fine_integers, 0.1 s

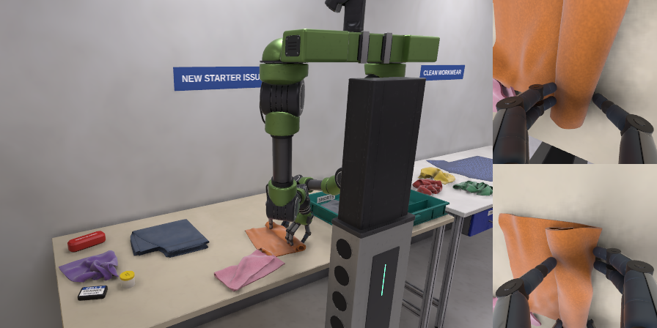R 506 -86 27, 0 27 -96, 0 -96 -27, 54, tips 0 -36 146, 12 35 146, -12 36 147. L 335 -70 27, 0 30 -95, 0 -95 -30, 53, tips 0 35 145, 12 -35 147, -12 -35 147. Base. Camera -797 876 815, 82 -49 -28, -51 -86 0
50642,-8624,2672,-28669,10,16,5402,0,-3600,14551,1152,3472,14642,-1151,3551,14675,33505,-7016,2688,-28401,50,-39,5282,0,3497,14529,1152,-3480,14663,-1152,-3509,14661,0,0,0

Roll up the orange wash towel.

50519,-8003,2308,-28654,5,37,3810,0,-2500,14351,1151,2672,14542,-1151,2651,14575,33468,-6429,2247,-28240,53,-33,3749,0,2497,14329,1151,-2680,14563,-1152,-2609,14561,-3,3,0
